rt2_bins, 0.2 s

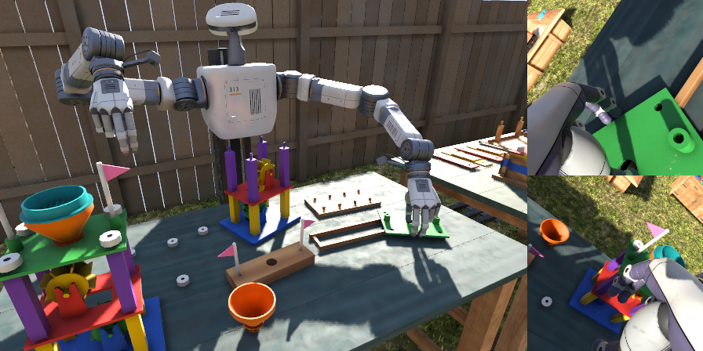R 540 -420 343, 0 0 -100, 100 0 0, 53, tips 15 13 124, 24 80 125, 6 81 126, -10 40 66, -21 39 60. L 709 291 30, 0 0 -100, -87 50 0, 63, tips 15 -8 124, 24 -86 125, 7 -86 125, -10 -40 66, -21 -39 60. Base. Camera 1243 -389 529, -85 34 -40, 39 92 -4

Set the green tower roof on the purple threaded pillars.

0 128 128 128 128 128 128 115 128 128 128 128 128 128 128 128 128 128 128 128 128 128 128 120 129 128 128 128 128 87 128 128 128 128 128 128 128 128 128 128 128 128 128 128 128 128 128 128
